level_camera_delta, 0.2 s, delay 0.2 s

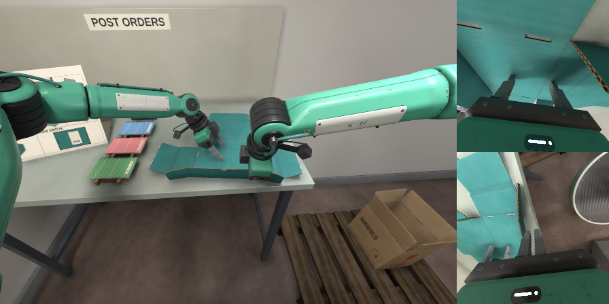R 69 384 346, -4 97 25, -3 25 -97, 8. L -29 449 526, 52 85 -3, 6 0 100, 74. Base. Head 1 41. Camera 467, 0 66 75, 100 0 0

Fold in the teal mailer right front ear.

R567542478476494509492 L501511500499501501501 B500500500
